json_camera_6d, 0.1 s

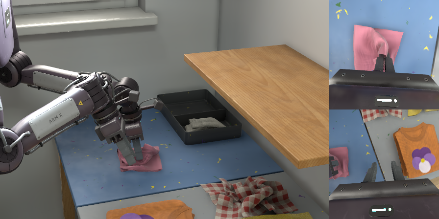R -89 124 1435, 45 85 28, 5 28 -96, 36. L -77 135 1636, 16 89 42, 14 40 -91, 3. Base. Camera 845, 1 -91 -42
{"right": {"position": [-0.089, 0.124, 1.435], "rotation": [0.892, -0.444, -0.081, 0.054, 0.283, -0.958], "gripper": 0.036}, "left": {"position": [-0.077, 0.135, 1.636], "rotation": [0.976, -0.208, 0.062, 0.143, 0.400, -0.905], "gripper": 0.003}, "base": [0.000, 0.000, 0.000]}

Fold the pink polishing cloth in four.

{"right": {"position": [-0.089, 0.124, 1.436], "rotation": [0.892, -0.444, -0.081, 0.054, 0.282, -0.958], "gripper": 0.036}, "left": {"position": [-0.076, 0.147, 1.637], "rotation": [0.979, -0.195, 0.058, 0.135, 0.409, -0.902], "gripper": 0.000}, "base": [0.000, 0.000, 0.000]}
